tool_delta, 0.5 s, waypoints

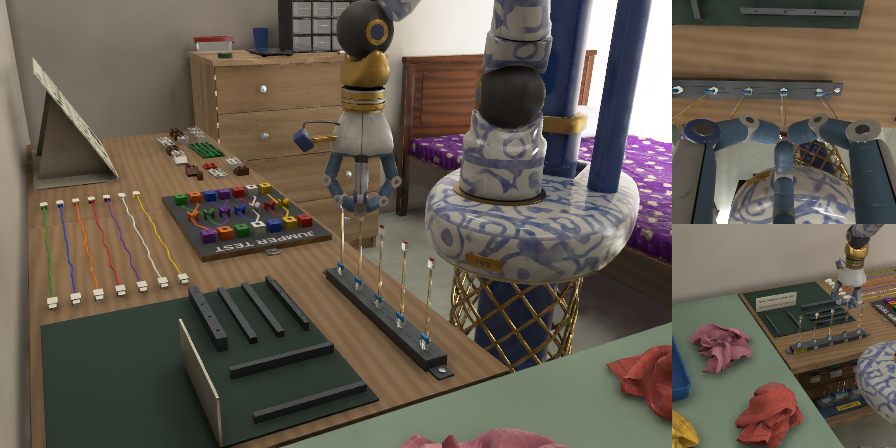R 38 293 818, 0 100 0, 5 0 100, 10, tips 0 -13 132, 11 6 133, -11 6 133. Camera 430, 0 36 93, 100 -1 0

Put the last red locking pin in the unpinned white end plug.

R499500496500500501502t500499500i501501500m499501500
